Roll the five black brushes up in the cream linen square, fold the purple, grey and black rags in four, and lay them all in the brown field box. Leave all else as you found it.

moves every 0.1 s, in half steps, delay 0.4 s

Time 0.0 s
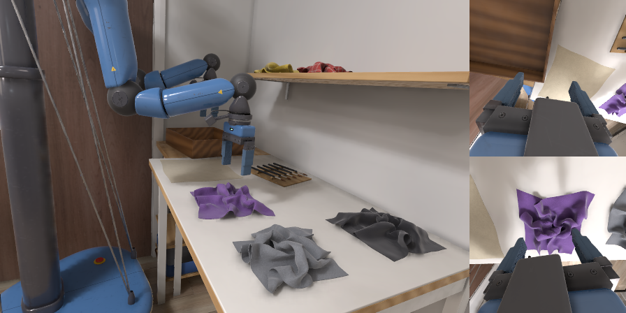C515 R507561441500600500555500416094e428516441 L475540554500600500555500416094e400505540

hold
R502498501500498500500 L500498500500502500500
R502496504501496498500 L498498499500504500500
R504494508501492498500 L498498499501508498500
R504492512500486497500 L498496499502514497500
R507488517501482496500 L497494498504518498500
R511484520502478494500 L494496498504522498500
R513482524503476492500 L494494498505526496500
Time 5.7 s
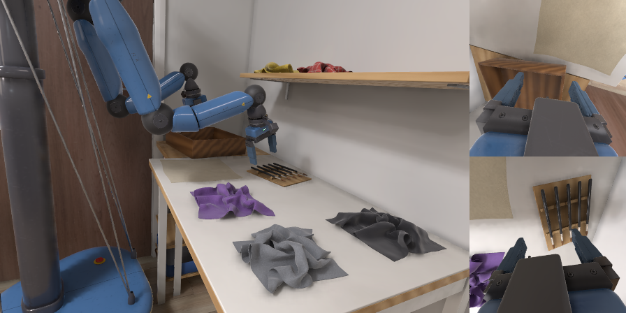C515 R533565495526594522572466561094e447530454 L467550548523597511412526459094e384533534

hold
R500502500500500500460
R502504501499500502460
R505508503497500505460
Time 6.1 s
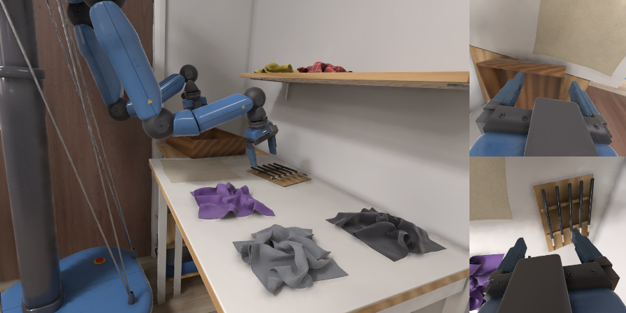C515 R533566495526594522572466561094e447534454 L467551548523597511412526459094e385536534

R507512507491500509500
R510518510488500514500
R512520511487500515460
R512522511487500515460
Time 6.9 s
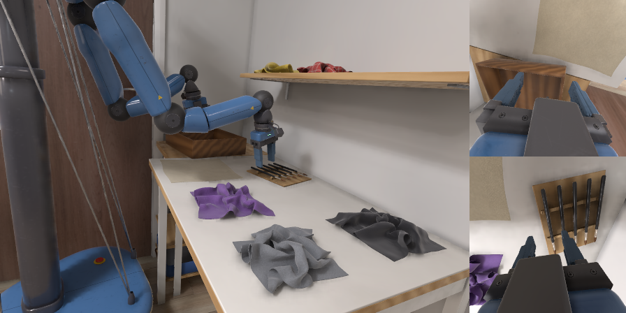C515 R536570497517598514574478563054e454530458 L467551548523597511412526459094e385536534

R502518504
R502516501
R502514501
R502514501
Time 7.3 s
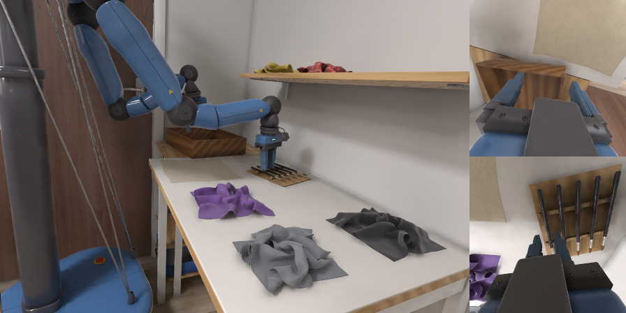C515 R538575499507600505576491564027e462524463 L467551548523597511412526459094e385536534

R500514500
R500512500
R500508500
R500506500
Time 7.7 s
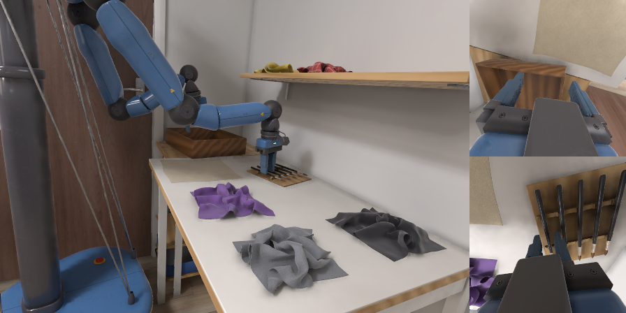C515 R539580499506600505576493564027e463523463 L467551548523597511412526459094e385536534

hold
hold
hold
R500498500498500499472
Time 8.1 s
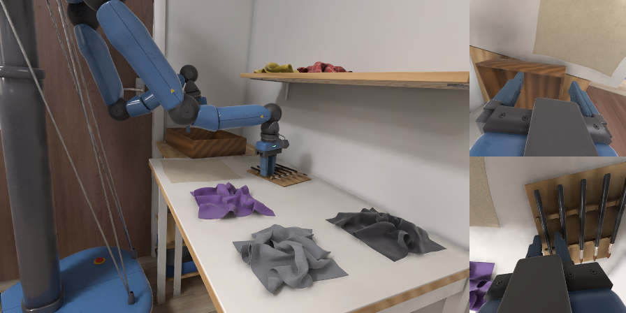C515 R539582500506600505576493564027e463523463 L467551548523597511412526459094e385536534

hold
hold
hold
hold
hold
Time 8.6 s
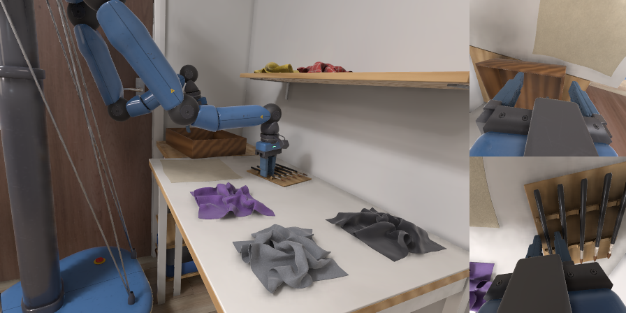C515 R539582500506600505576493564027e463523463 L467551548523597511412526459094e385536534

hold
hold
hold
hold
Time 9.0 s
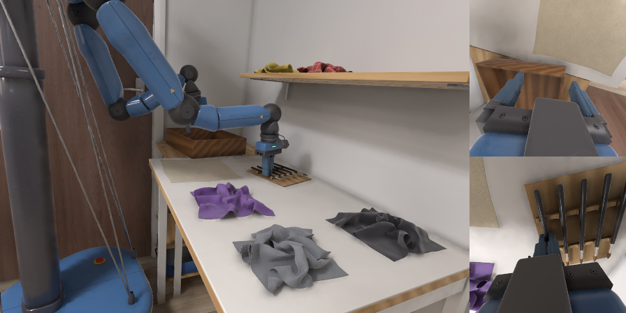C515 R539582500506600504576493564007e463523463 L467551548523597511412526459094e385536534

R498494499
R498488499
R498482499
R498476499
R498474499
R498476499
R497484500
R493492500
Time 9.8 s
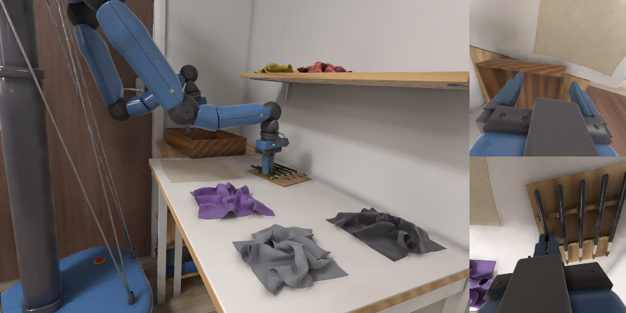C515 R539580499506600504576493564007e463524463 L467551548523597511412526459094e385536534

R479498505500502503500
R465498512500506503500
R447500519499508502500
R431502525498510503500
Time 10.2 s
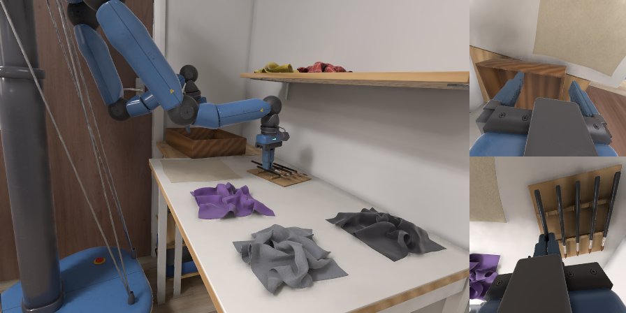C515 R538575499506600504576493564007e462524463 L467551548523597511412526459094e385536534

R419504528498512503500
R414504532498512503500
R410504534499514504500
R410504534499514504500
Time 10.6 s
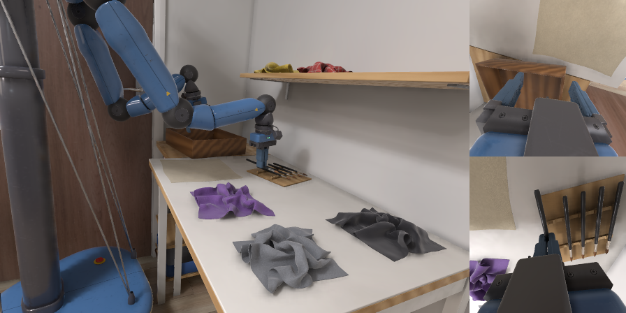C515 R531575502505600504579494562007e457527463 L467552548523597511412526459094e385536534

R411506533498514506500
R418506530499512504500
R427506527499510504500
R439506521499508504500
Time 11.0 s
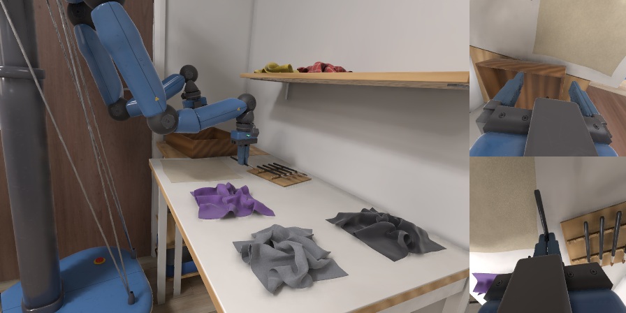C515 R512576509503600502584496554007e446532463 L467551548523597511412526459094e385536534

R456506513499506502500
R473506508
R483510503
R490514500
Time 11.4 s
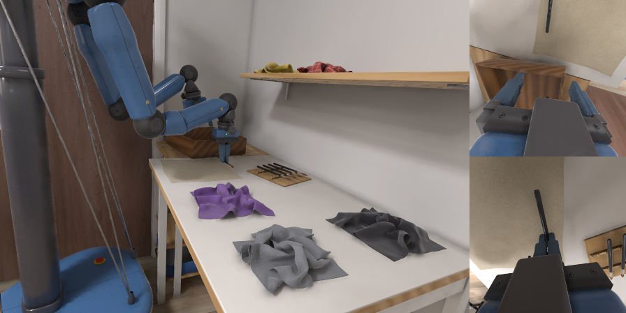C515 R494577515501600501589499545007e437536462 L467551548523597511412526459094e385536534

R494516501
R496518499
R496518499
R496516499
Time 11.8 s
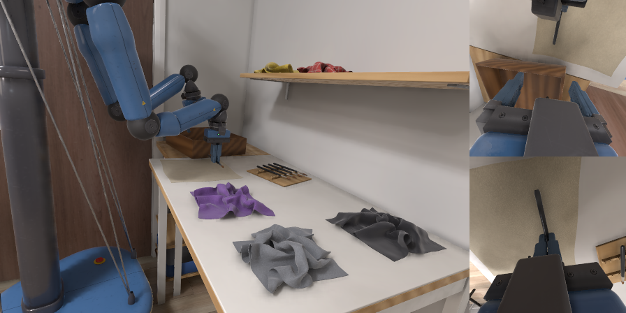C515 R487579517500600500590500543007e433537461 L467551548523597511412526459094e385536534

R496510499
R498508499
R500504500
hold
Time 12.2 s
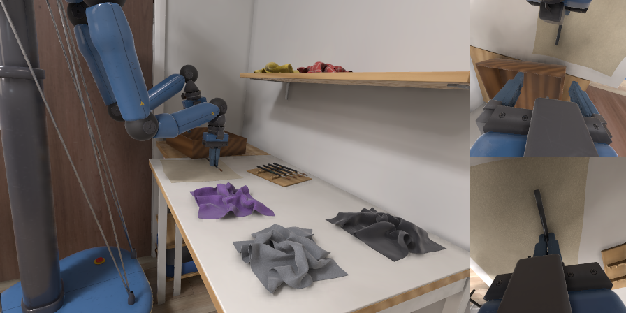C515 R486583517500600500590500543007e432537460 L467551548523597511412526459094e385536534

hold
R500498500500500500517
hold
hold
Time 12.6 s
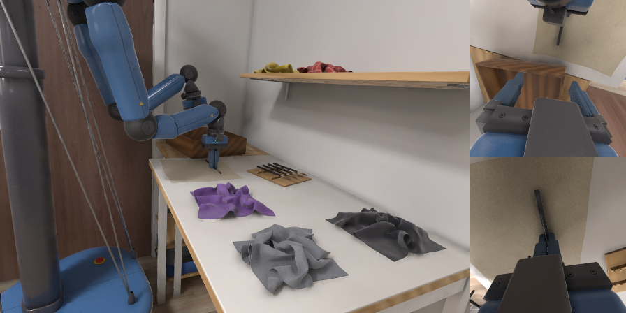C515 R486585517500600500590500543007e431537459 L467551548523597511412526459094e385536534

hold
hold
hold
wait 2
R500496500
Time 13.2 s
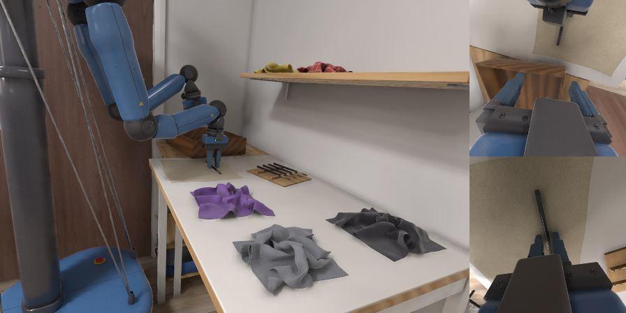C515 R486585517500600500590500543024e431537459 L467551548523597511412526459094e385536534

R500490500
R503482500
R503478500
R506478499
R506480499
R510486500
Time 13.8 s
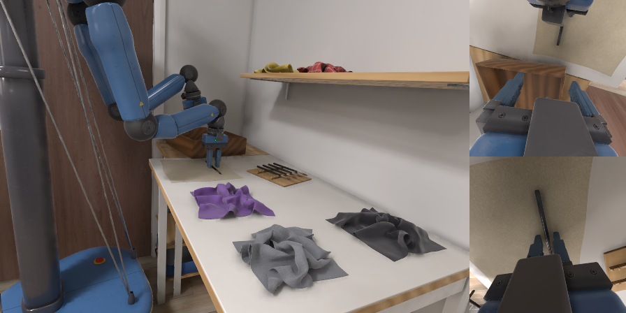C515 R486584517500600500590500543024e431537459 L467551548523597511412526459094e385536534

R516490499
R531492495500498500500
R547496489501494498500
R565496485501492498500
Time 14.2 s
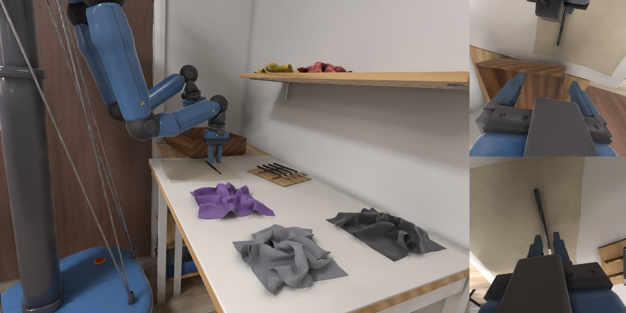C515 R487579517500600500590500543024e433537460 L467551548523597511412526459094e385536534

R579496482501490498500
R590496480502488497500
R595496479502486497500
R600496480501486496500
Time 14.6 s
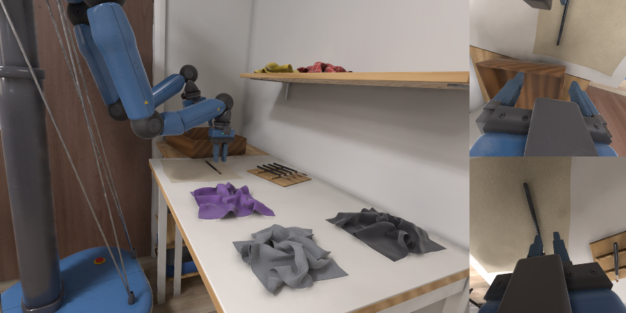C515 R493578516500600501589500545024e436536462 L467551548523597511412526459094e385536534

R601496478501488496500
R597496478503488495500
R588498479503488495500
R579498482501490496500
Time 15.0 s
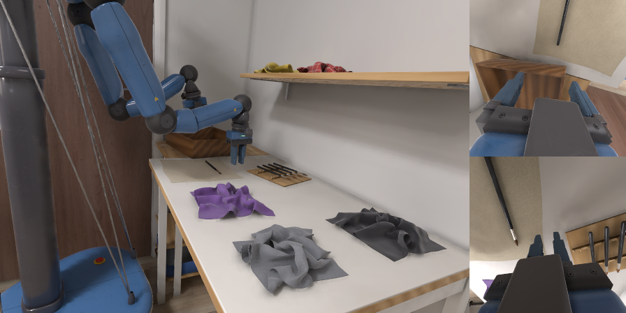C515 R513577512501600502585498553024e447531465 L467551548523597511412526459094e385536534

R565498487500492497500
R545498492500494497500
R526498494501496498500
R512502496501498498500
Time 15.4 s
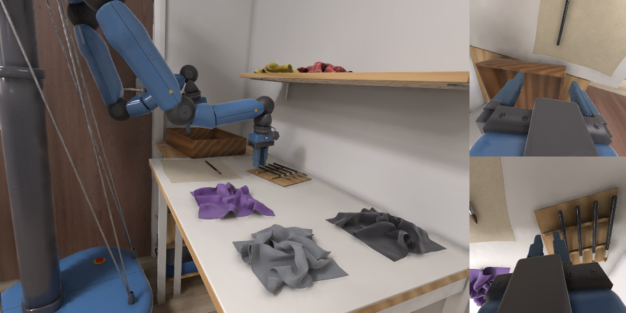C515 R534577507504600504579495561024e461523467 L467551548523597511412526459094e385536534

R504506501
R502512501
R502516501
R500518500
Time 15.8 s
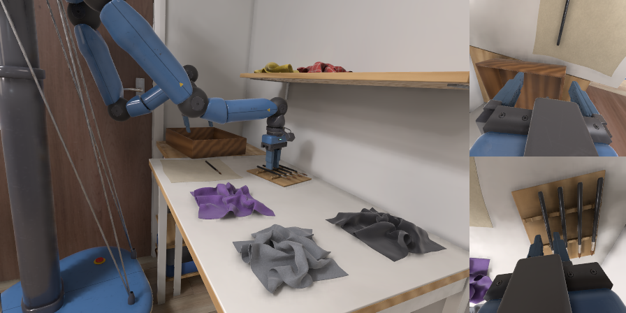C515 R545577505504600504576494564024e470517468 L467552548523597511412526459094e385536534

R499516502
R499512502
R500508500
R500504500
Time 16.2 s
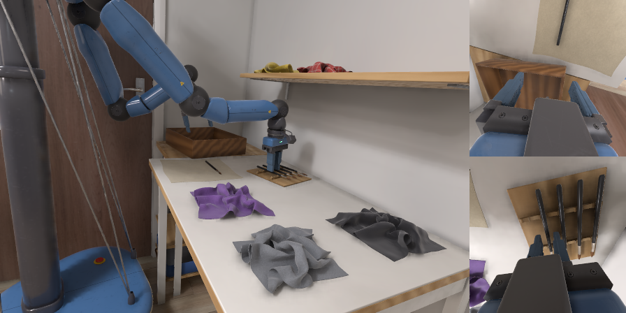C515 R545579505505600505576493565024e470516468 L467551548523597511412526459094e385536534

hold
hold
R498500499500500500476
hold
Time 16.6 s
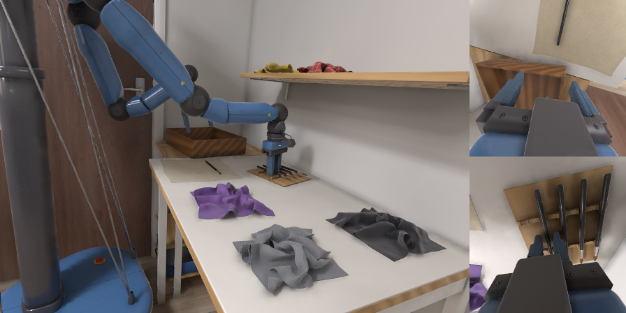C515 R545582505505600505576493565024e471516468 L467551548523597511412526459094e385536534

hold
hold
hold
hold
hold
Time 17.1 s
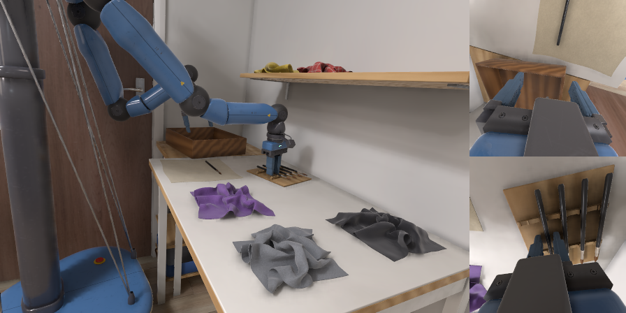C515 R545582505505600505576493565024e470516468 L467551548523597511412526459094e385536534

hold
R500494500
R500488500
R498480499
R498476499
R498474499
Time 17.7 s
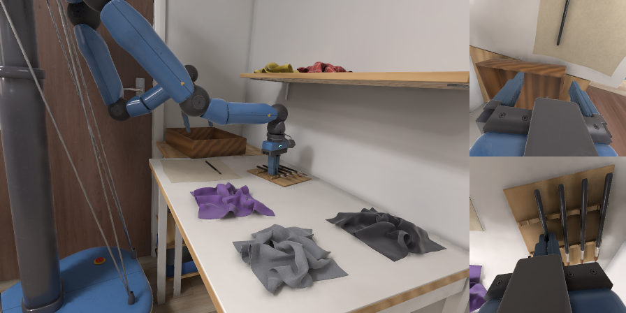C515 R545582505505600505576493565007e470516468 L467551548523597511412526459094e385536534

R498476499
R497482500
R493490500
R482496502499502502500
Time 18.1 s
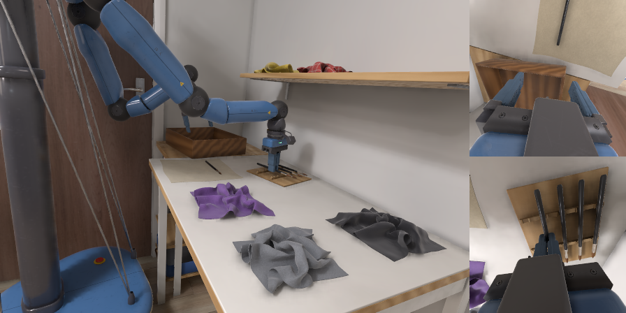C515 R545579505505600505576493565007e470517468 L467551548523597511412526459094e385536534

R467500506499504502500
R449500510499506502500
R436500511499508502500
R424500515499510502500
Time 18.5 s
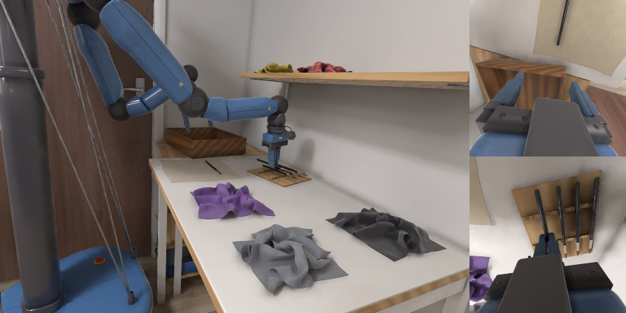C515 R544575505505600505576493564007e469517467 L467551548523597511412526459094e385536534

R414502518498512503500
R408502519498512503500
R406502519499512504500
R404502518499512504500
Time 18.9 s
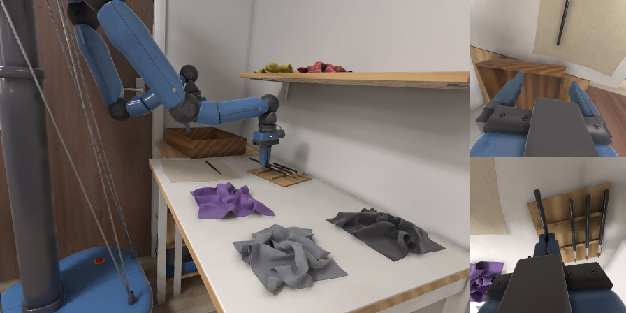C515 R534575507504600504579494561007e461523466 L467552548523597511412526459094e385536534

R406502519498512503500
R411502518498512503500
R420502517499510504500
R432502513499508504500
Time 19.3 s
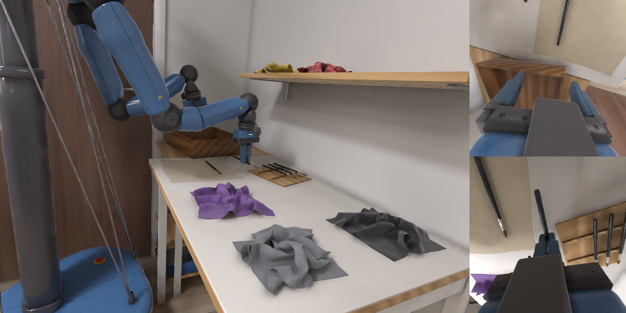C515 R514575511503600502584496554007e448531464 L467551548523597511412526459094e385536534

R444502510499506502500
R461502507499504502500
R475504504
R484506501
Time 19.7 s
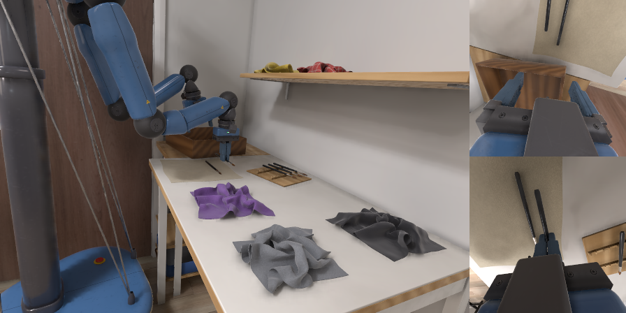C515 R495575514501600501589499546007e437536462 L467551548523597511412526459094e385536534

R490512500
R493516500
R493518500
R494518501
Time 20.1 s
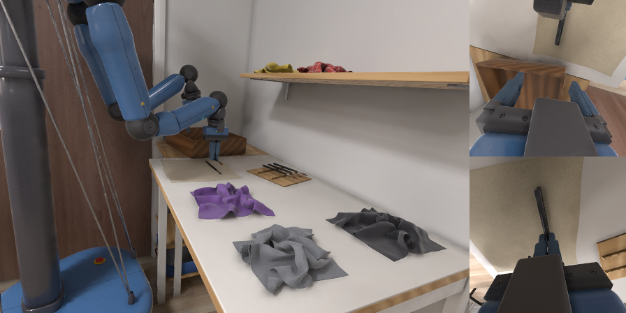C515 R485576516500600500590500543007e432537460 L467551548523597511412526459094e385536534

R496516499
R497512500
R498508499
R500504500
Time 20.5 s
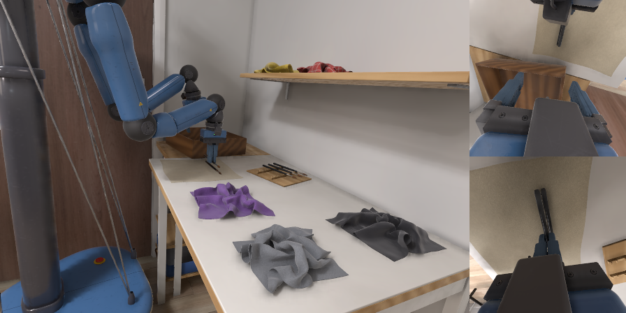C515 R484579516500600500590500543007e431538459 L467551548523597511412526459094e385536534

hold
hold
hold
R498498499500502500517
